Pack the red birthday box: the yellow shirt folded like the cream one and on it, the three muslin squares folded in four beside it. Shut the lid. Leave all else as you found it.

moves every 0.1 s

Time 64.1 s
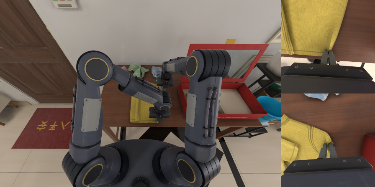C554 R544662373500600500600500500009e551552314 L528662316500600500600500500003e469553312 E500554

R496502499500500500496
R495503499
R497502498500500500497
R498502498
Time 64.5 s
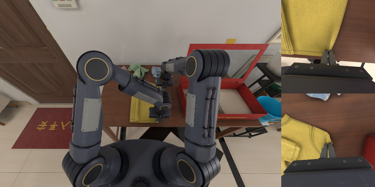C554 R543662373500600500600500500003e550552314 L528662316500600500600500500003e469553312 E500554

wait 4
R498500499500500499500 L498500499500499499500
R497497498500500498500 L498499499500499497500
R496494498500500497500 L498498500500500496500
R495491499500500496500 L499496500500500496500
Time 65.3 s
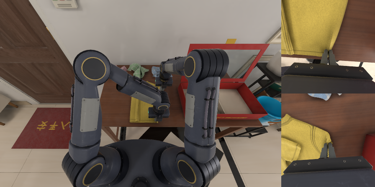C554 R542661373502600500600498499003e549551313 L528661316503600500600497500003e467552312 E500554

R494490500500500495500 L498495499500500496500
R493490499500500495500 L497495499500500495500
R491489499500500495500 L497495499500500494500
R489487499500499494500 L497494499500500494500
